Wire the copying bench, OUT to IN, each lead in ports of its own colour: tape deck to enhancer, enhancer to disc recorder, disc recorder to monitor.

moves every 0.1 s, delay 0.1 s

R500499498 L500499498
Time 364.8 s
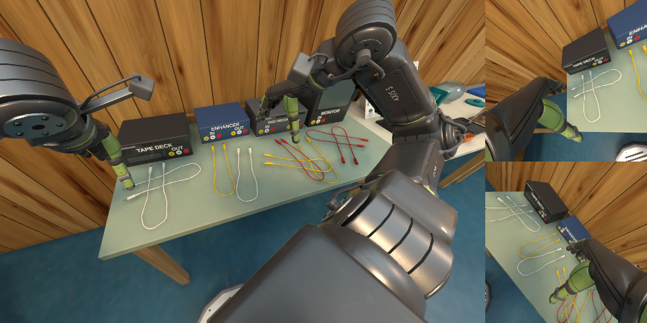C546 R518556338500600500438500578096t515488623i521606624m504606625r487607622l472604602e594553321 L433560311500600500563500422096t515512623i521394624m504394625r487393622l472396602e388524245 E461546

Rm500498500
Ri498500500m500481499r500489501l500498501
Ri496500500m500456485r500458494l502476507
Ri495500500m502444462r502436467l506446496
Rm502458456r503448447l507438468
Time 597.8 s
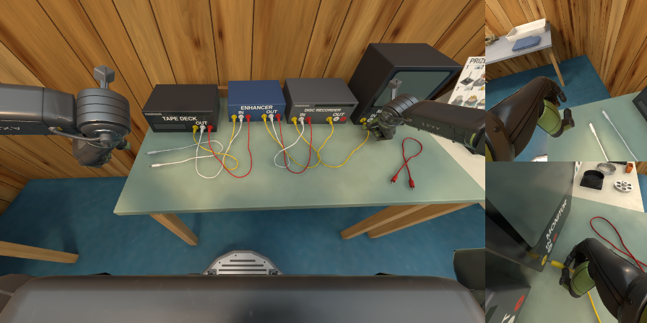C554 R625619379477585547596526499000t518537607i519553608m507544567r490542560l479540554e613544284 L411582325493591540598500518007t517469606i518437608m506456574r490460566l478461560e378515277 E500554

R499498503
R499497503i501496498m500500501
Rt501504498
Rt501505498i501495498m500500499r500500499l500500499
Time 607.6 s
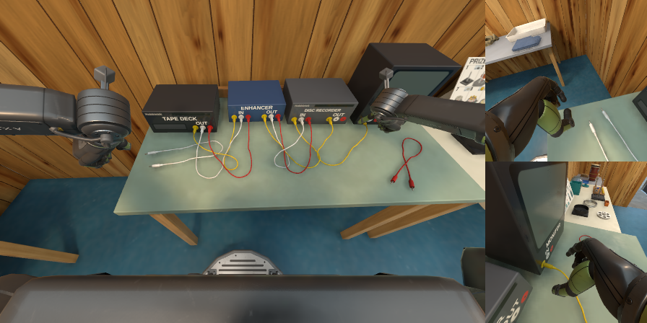C554 R622605375502586551600500497046t515505625i515590626m506543574r490540566l478540559e615539281 L411582325493591540598500518007t517469606i518437608m506456574r490460566l478461560e378515277 E500554

Rt500514500i500489500
Rt500512500i500488500
Rt500510500i500488500
Rt500508500i500488500
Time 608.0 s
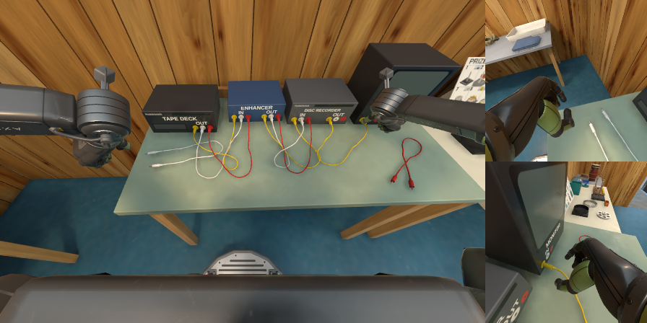C554 R622605375502586551600500497026t515519625i515577625m506543574r490540566l478540559e615539281 L411582325493591540598500518007t517469606i518437608m506456574r490460566l478461560e378515277 E500554

Rt500508500i500488500
Rt500506500i500492500
Rt500505499i500494499m500500499
Rt500504500i500496500m500501500
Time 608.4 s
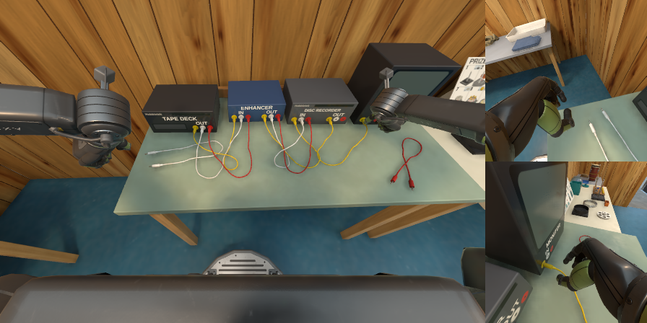C554 R622605375502586551600500497013t515527625i515566625m506543574r490540566l478540559e615539281 L411582325493591540598500518007t517469606i518437608m506456574r490460566l478461560e378515277 E500554

Rt500505499i500495499
Rt500501500i500499500m500500501
Rt500504499i500496499
Rt499500500i500501500
Rt500503499i500497499m500500499
R500501502500501500500t501508498i501492498m500500497r500500497l501500498
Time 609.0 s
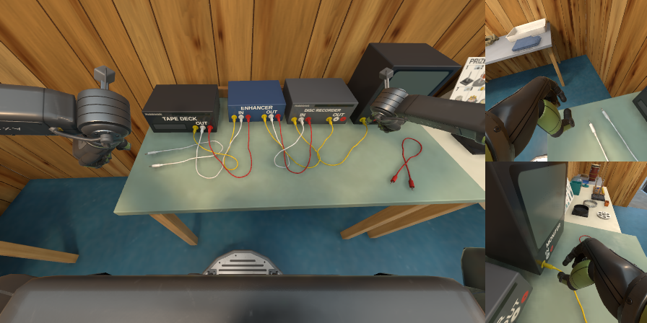C554 R622605375502586551600500497006t515531624i516562625m506543574r490540566l478540559e615539281 L411582325493591540598500518007t517469606i518437608m506456574r490460566l478461560e378515277 E500554

R502506508500502500500t501511497i501489497
R504511512500502500500m500500497r500500497l501500497
R504514513500502500500t499493502i499508502m500500502r500500502l500500502
R503514511500502500500t499490503r500500502l500500502
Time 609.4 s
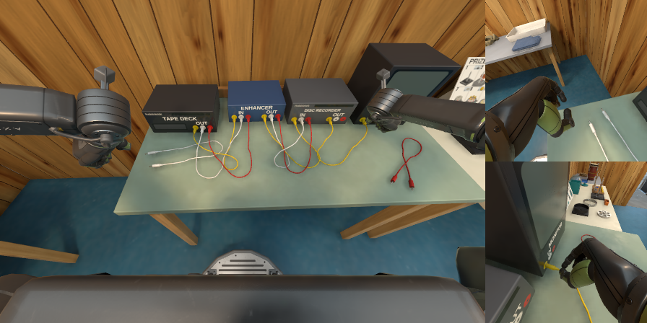C554 R624609379503586551600500494000t516540622i517553622m506543571r490540563l479540557e611542287 L411582325493591540598500518007t517469606i518437608m506456574r490460566l478461560e378515277 E500554

R502513506
R501509500500501500500r500500501
R500503498l500499501
R499500499
